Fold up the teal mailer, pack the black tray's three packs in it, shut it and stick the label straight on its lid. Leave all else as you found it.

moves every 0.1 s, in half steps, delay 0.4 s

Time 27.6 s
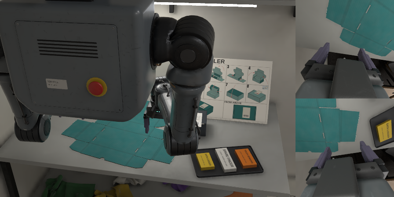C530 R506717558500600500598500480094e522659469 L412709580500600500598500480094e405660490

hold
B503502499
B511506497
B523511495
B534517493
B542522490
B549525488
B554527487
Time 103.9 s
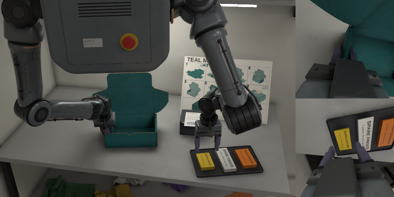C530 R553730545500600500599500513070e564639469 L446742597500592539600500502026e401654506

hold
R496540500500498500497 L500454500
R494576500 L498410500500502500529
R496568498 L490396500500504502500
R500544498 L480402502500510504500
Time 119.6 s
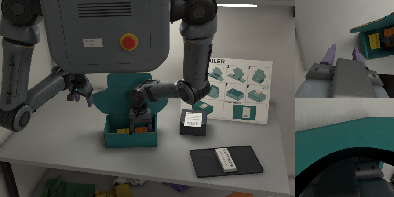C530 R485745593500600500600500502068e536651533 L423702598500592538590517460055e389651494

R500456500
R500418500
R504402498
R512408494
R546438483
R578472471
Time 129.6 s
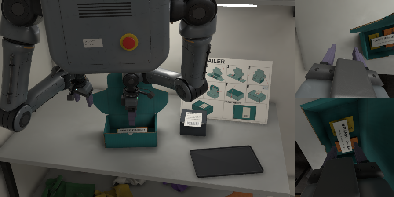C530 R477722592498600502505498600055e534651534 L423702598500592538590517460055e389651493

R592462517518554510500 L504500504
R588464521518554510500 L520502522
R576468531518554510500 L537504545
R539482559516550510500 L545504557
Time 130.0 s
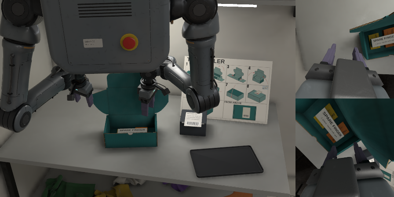C530 R496712595494599515543489589055e545654519 L423702598500592538590517460055e389651493

R503496576514542508500 L543504551
R491500554508526504500 L524502530
L508500508500502500500
hold
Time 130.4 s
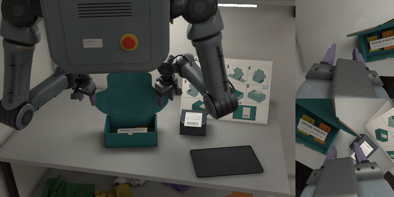C530 R514704600496595531577483562055e558652509 L427703603500592538590517460055e390652500

R500502498
R498500502502500500500 L502500502500500500500
R486500494 L512500494
R476500484502500500497 L524502482502500500496
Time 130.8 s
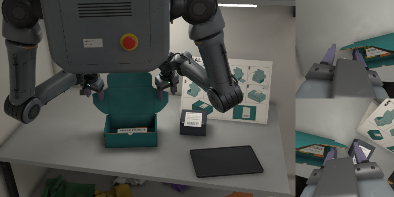C530 R515704611499593537588483544055e561650516 L433704610500592538590517460055e392653509

R480500472508500500500 L518502468510500500500
R491502458516498500500 L511504456516500500495
R487504446514498502494 L517506446514502500500
R477504446510498504486 L527506448508502498491
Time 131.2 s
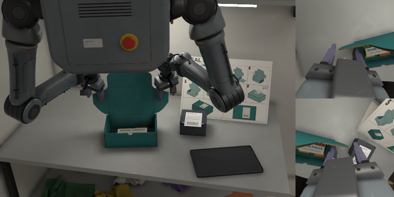C530 R513704610500593537588483543055e562650516 L435704609500593538590517460055e392653509

R465504455506506508500 L531506458504494492500
R470506466504516510491 L530506468504484488490
R472504478504522514500 L528504476504478486500
R476502486504526516491 L526502486504472484492e504500522
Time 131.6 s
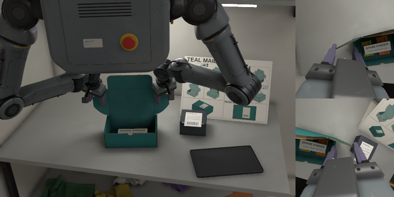C530 R512704602501589545589479541052e577643517 L437704601498589546590522462052e376647510

R476502488504528518500 L526502490504470484500
R474502490504528518500 L524502492504472484500
R474502494506528516500 L526502494504472482500
R474502496506526516474 L526502494504474484473
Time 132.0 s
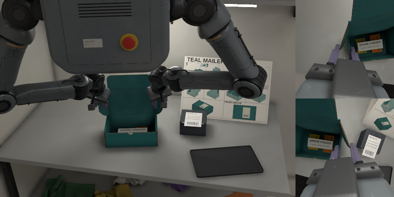C530 R506705594499587549594484530035e582640521 L443705593499587549595516473034e372645513

R488502498 L512502498504486490500
R502502498500504502500 L500500500502496496500
R506500500 L492500500
R504500500 L496500500
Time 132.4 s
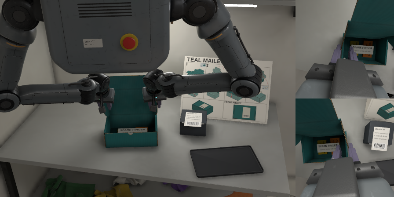C530 R500705592499586552600496509026e579640525 L448705592499585552600504495027e376647517

R504500500
hold
hold
hold
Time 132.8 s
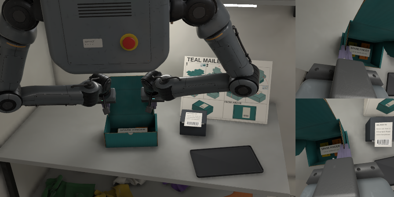C530 R500706592499585553600500501002e578641525 L449706591499584554600500503002e377647517

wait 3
R496512490514500502500e502492526 L504510490514500500500
R498522480528498502500e494494534 L504520480528500500500
R502528476532498500500 L502526476532502500500
R502530474534498500500 L502528474534500500500
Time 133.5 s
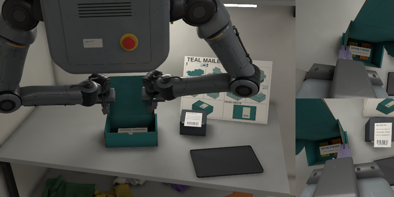C530 R500706592499585553600500502002e579641525 L448706591499584554600500502002e376647517

R500532476534498500500 L502530478534500500500
R500532478534500500500 L502530480534500500500
R500532482534500500500e457530453 L500530484536500503500
R500534484536500501500e453530445 L500532484536502503500e545516465
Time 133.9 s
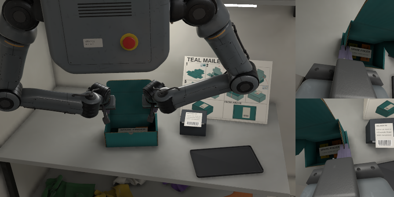C530 R500709589498575566600501502002e577641529 L449709588499574567600499503002e377647518

R500536486536500501500e443530445 L500534488536502501500e555518457
R498536486534500500500e435528449 L500534488534500500511e565518457
R498524490522500500500e452518465 L502522492522500500500e548510473
R500510494
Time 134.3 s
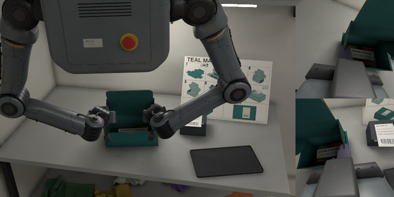C530 R501716585498554584600500502002e568647522 L449716584498553584600500503002e384650513

hold
hold
hold
hold
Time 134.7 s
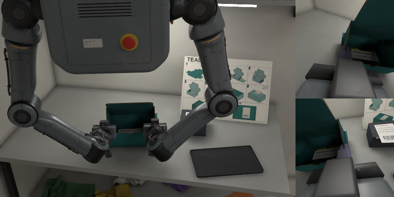C530 R501722583498533594600500502002e557652512 L449722582498532595600500502002e396654505

L494500500
L490500496e494498488
L490496470e493496462
L493488440500500502540e489492440
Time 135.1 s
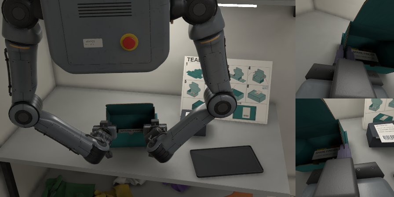C530 R501723583498533595600500503002e556652512 L449722582498532595600499502013e396654504

L467472450502510520540e451482443
L428452487503522544540e402470477
L412436517501530556540
L420430527497532556540
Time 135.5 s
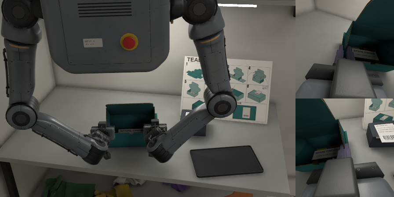C530 R501723583498533595600500503002e556652512 L448722578498532595600500502013e395653501

L457426537487530548540
L495422550477526538533
L521420560472524528500
L531420560468522524500
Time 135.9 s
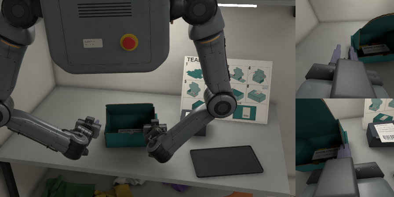C530 R501723583498533595600500502002e556652512 L433710575504532595594532485034e377647495

L549430551466524528500e493490568
L571448537464530533500
L592472519463534535500
L606496500463536537500e579538581
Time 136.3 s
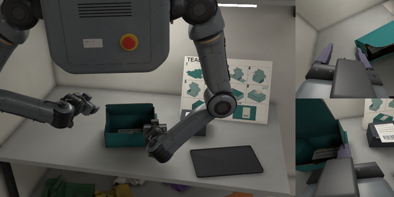C530 R501723583497533595600500503002e556652512 L432693586511551585577550460075e358636505

L612508490465538538500e595540577
L610508488465538540500
L606508486465538538500
R500500500 L604508487465538536500
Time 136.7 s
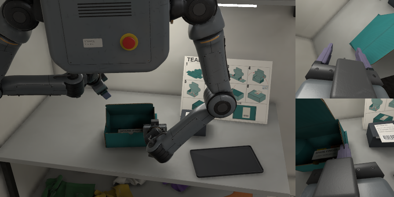C530 R501723583497533595600500503002e556652512 L449684593513575565551552431075e362638520

L570518479472524524500
L528526472482508508500
L498544470482502502500
L498554474474500500500
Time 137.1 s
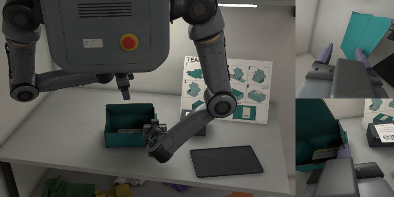C530 R501723583497533595600500503002e556652512 L473686591504591541512540409075e386647534

L500560484470500500500
L500564492470500498500
L498562502472498498500
L498556510474498500494
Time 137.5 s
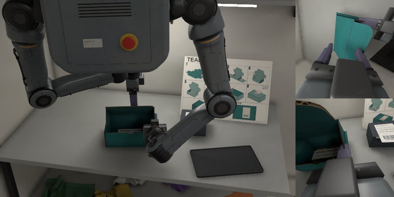C530 R501723583498532595600500502002e556652512 L480692585500597524502524403074e402651530

L498546514486498500500
L498532516502498500500
L498508506508498500503
R498500498500500500511 L498486494
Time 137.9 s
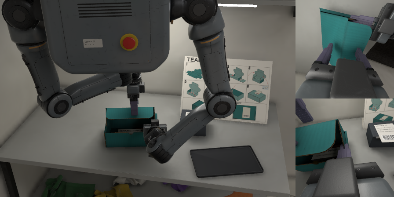C530 R501723583498532595600500502002e556652512 L480705584501600500502500400075e417654519

L498466492512498500500
L498458494522498500500
R502500498 L498470496518500500500
R508500496e508496488 L498488498508500500500
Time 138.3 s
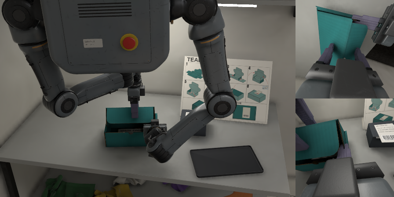C530 R501723583498533595600500502002e556652512 L480709585500600498502498400069e421654518

R512494472e513496464
R511490442498498500487e519494442
R526490474482496506500e568476475 L500502498
R549488537460492513500
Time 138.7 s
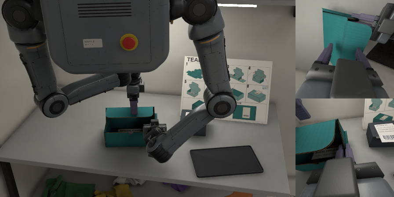C530 R501723583498533594600500502013e556652512 L480702583500600508502508400074e413654520

R559484577452490513500
R547486573452488513500e619424574
R533490560454488515500e597420575
R519496560456490513500
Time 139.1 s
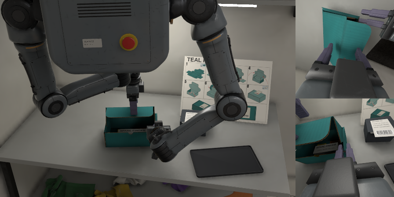C530 R505721577495542590600504504013e564650504 L479702582500600508503508400074e413654520

R503504562456490511500
R493508560458490511500e513466578
R491508564456490511500e495470598
R489508570452490511500e470476608
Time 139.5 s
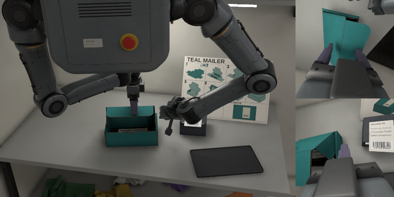C530 R515719592482569570598517509000e589634518 L480702583500600509503509400074e413654520

R485508570450492511500e446486607
R473512564452492511500e423502597
R459516555454490511500
R459512541462492509500
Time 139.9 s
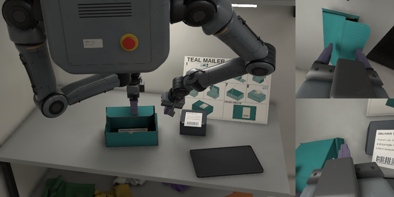C530 R513720606471585543596528509000e592626535 L480702583500600509503509400074e413654520

R478502522
R496502504494500500500
hold
hold
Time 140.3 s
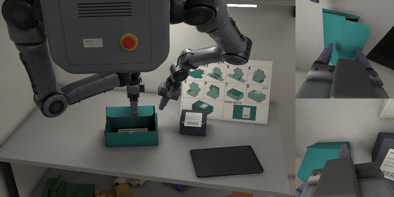C530 R506723619461592510592538504000e576626556 L480702583500600509503509400074e413654520

hold
R454516499494498502500
R408532499488498504500
R384536498486496506500
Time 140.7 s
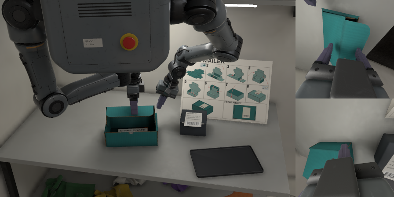C530 R505724620461592505592539502000e569626562 L480702583500600509503509400074e413654520

R398536497488496504500 L498502502
R440524487 L502506508496500500500
R482512478498500500500 L502514514490500500500
R508506484 L506522512486498498500
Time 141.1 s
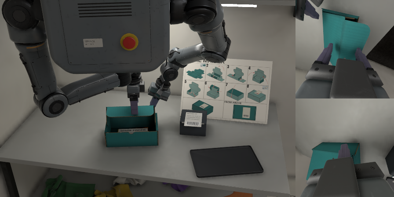C530 R492728620458591499591542501000e559628565 L480702583500600509503509400074e413654520

R504502494 L502528510484500498500
L498530510484500500500
L500530510486500500486
L500522510502500500500
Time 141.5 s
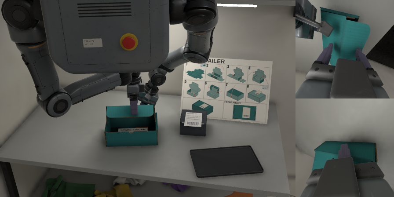C530 R481733617457590494590543500000e543629568 L480704585500600503503503400075e416654520

L500512510518500500481
L498510508524500500500
L500508506522500500490
L500508504520500500500
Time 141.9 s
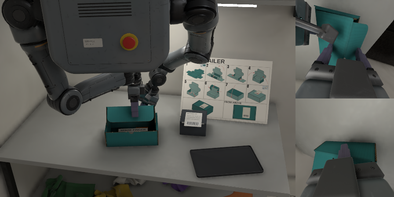C530 R481733617457590494590543500000e544629568 L480710587501600492503492400075e425653520

L500508504520500500497
L500514502526500500500
L500520496532500502500
L498524492532500500500e452498515
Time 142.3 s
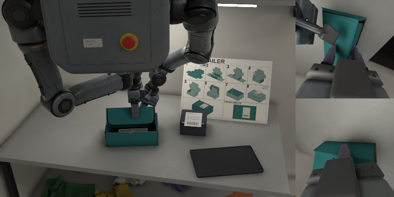C530 R481733616457590494590543500000e544630568 L480711589500600507503507400052e419654519

L498526492532500500505e464496515
L498526490528500500500e472494520
L498524492522500500516
L500524492518500500500
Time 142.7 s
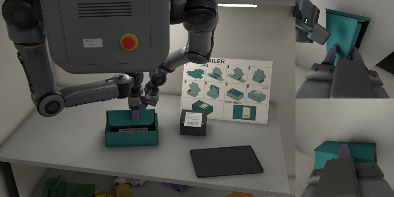C530 R481733616457590494590543500000e544629568 L480714588499596527503527404050e410654521

L500522490514500500500
L500512490498500500500
L500504492482500500510
L500500490476500500500
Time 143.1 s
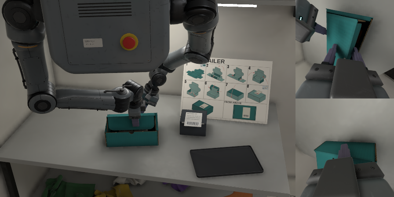C530 R481733617457590494590543500000e544629568 L480719586499589545503545411056e404653524

L500498490474500500509
L500498486470500500500
R502498502504498500500 L500498484466500498500
R518492512524496506500 L500502482470500500500
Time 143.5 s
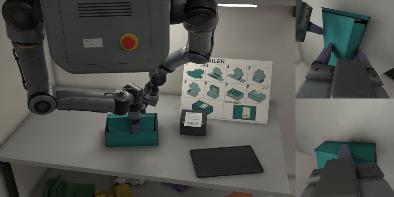C530 R481733616457590494590543500000e544630568 L480722585499591541503541409077e405653523

R540484523546492513500e613524438 L500506482474500500500
R556474529560490517500 L502514484482500500500
R556466533568488521500 L502528486490500500500
R556462531574488521500 L498534492
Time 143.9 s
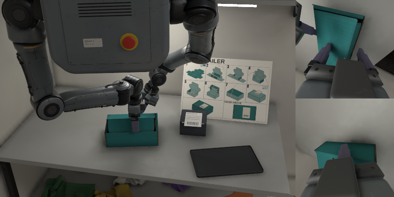C530 R481732617457590497590544503000e545630568 L480721582500598519503519402086e411654516

R560462527576488519500 L498538494
R562464509574494507530 L498528498
R564468481572504489500 L498514498
R565474449566516473500 L494488502500500500460
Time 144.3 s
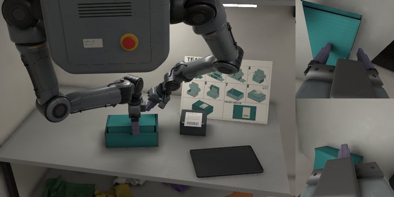C530 R493726624444577532582547531000e569633553 L480725579500600508503508400086e417655513

R563480429563526463500e521514406 L484458512502500500460
R563484417557530455500 L466448528504500500460
R561484415553530451500 L445466543504500500500
R559492417543522443500 L435482553506500500460
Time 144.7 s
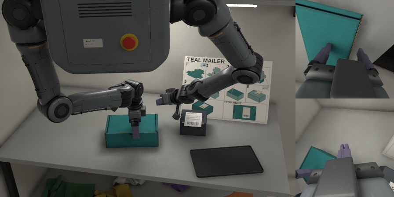C530 R506719623444551565582522553009e582635536 L480729579500600509503509400086e418655512

R555506421527512432500 L431488555506500500460
R551516431513504426500 L431488557506500500460
R547522437505500424500 L433486557508500500467
R545524437501498422500e486508480 L431486555508500502500
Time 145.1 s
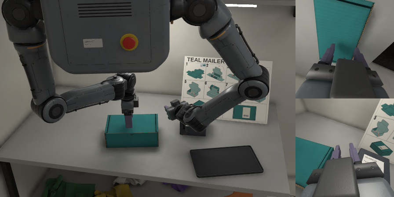C530 R520716605474534591590473535030e584639517 L471720586501599511503511401055e413655512

R543524437499498422500e480512482 L431488553506500502500
R543522439501500424500e471516464 L447490543504498500500
R543520439501500424500e459518437 L476496520
R535516450499500440500e463512441 L496500502502500500500
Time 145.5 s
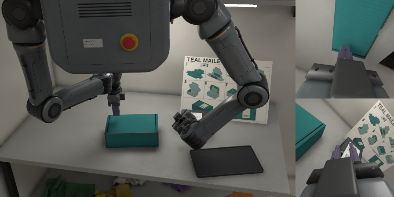C530 R531719589495534594561427530030e581641508 L456717598501599516503516401000e410655512

R518508474498500472500e480506470
hold
hold
R498500500500500500500
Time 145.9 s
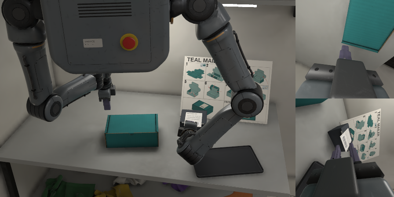C530 R540724576512532594511406531030e575644499 L447716605500598518503518402000e409655513

hold
hold
R506512534
R509522564
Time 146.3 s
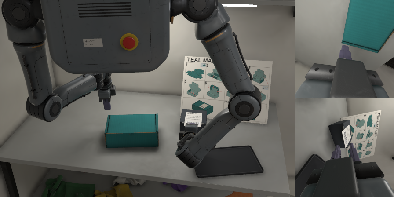C530 R541724575515531594505405531030e573645495 L447716605500598519503519402000e409655513

R509518564
R505512544
R506508532
R506504532
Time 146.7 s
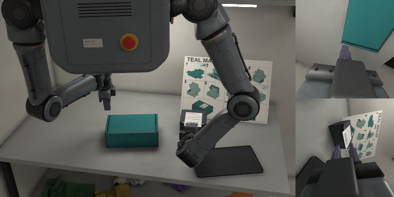C530 R542726579515531594505405531030e572645497 L447716605500598519503519402000e409655513

R504502520
hold
hold
R500500498500500500470
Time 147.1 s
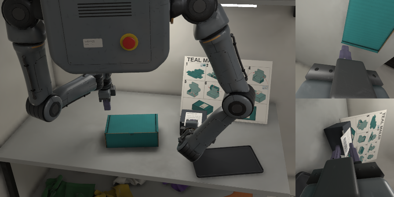C530 R543728589515531594505405531030e570647502 L447716605500598519503519402000e409655513

hold
hold
hold
hold
hold
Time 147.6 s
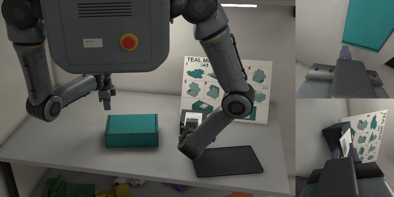C530 R544729591515531594505405531030e570647504 L447716605500598519503519402000e409655513

hold
hold
hold
hold
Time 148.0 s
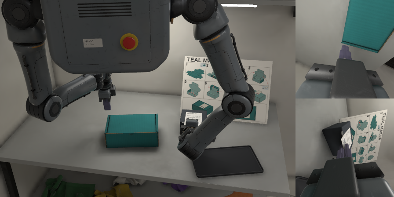C530 R544728591515530594505405530002e570647504 L447716605500598519503519402000e409655513

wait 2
R500508498
R498492496
R498472490
R496446476
R488432466498498500500e550470485
